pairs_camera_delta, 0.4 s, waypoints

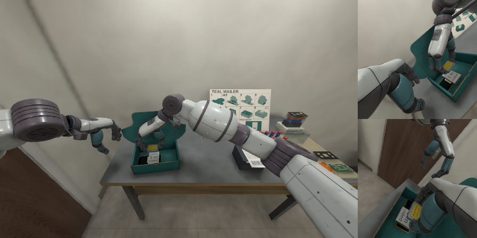R -135 137 591, -2 83 56, -99 5 -11, 51, tips 21 18 153, 30 90 155, 6 89 155. L -296 107 520, 2 78 63, -22 62 -76, 50, tips 21 -23 153, 30 -93 155, 6 -93 155. Base. Head 0 34. Camera 559, 0 -83 -56

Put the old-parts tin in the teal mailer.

R: position x=+0 y=+28 z=+21 rotation rx=-0.1 ry=+0.0 rz=-0.1 grip=-15 thumb thumb_x=+1 thumb_y=+13 thumb_z=-1 index index_x=+0 index_y=-8 index_z=-1 middle middle_x=+0 middle_y=-4 middle_z=-1 | L: position x=-1 y=+0 z=+1 grip=-1 thumb thumb_x=+0 thumb_y=+1 thumb_z=+0 index index_x=+0 index_y=+0 index_z=+0 middle middle_x=+0 middle_y=+0 middle_z=+0 | base forward=+0 left=+0 turn_left=+0.0 | head pan=-0.2 tilt=+0.0
